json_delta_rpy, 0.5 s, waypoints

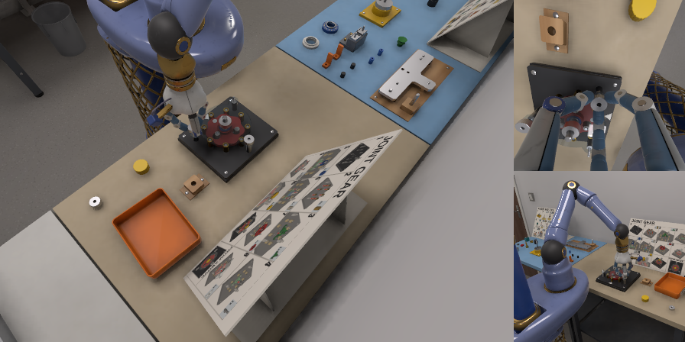R 335 -193 926, 0 -2 -100, -93 35 -1, 21, tips 0 -18 147, 15 9 146, -18 9 146. Base. Camera 736 -418 1517, -30 36 -88, 73 68 3

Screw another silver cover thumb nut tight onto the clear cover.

{"arm": {"position": {"x": -1.0, "y": 0.3, "z": 0.3}, "rotation": {"roll": 0.3, "pitch": 0.6, "yaw": 24.8}, "grip": 0.22, "thumb": {"thumb_x": 0.0, "thumb_y": -6.8, "thumb_z": 0.1}, "index": {"index_x": 5.0, "index_y": 3.0, "index_z": 0.9}, "middle": {"middle_x": -4.9, "middle_y": 3.9, "middle_z": 0.1}}}
